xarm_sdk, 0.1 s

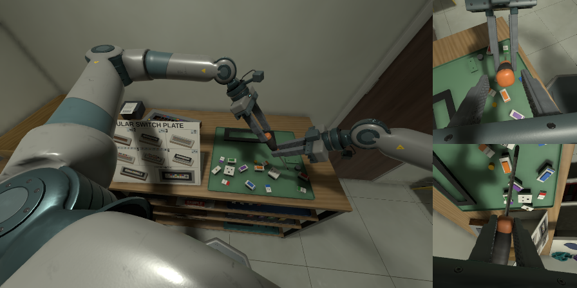R 547 -13 202, 0 71 -70, -100 0 0, 26. L 548 50 272, 1 -67 -75, -100 -7 5, 55. Base. Head 27 50. Camera 125 35 667, 57 29 -77, 45 -89 0
right.set_servo_cartesian([547.1, -13.1, 202.3, -180.0, 45.3, -89.8])
right.set_gripper_position(176)
left.set_servo_cartesian([548.1, 49.9, 271.6, 176.2, -41.6, -83.7])
left.set_gripper_position(368)
base.move(0.0, 0.0, 0.0)
head.move(27.0, 49.9)

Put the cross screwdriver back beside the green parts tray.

right.set_servo_cartesian([562.4, -16.4, 198.9, -175.3, 42.4, -83.0])
right.set_gripper_position(0)
left.set_servo_cartesian([548.0, 83.4, 308.8, 175.9, -41.7, -83.7])
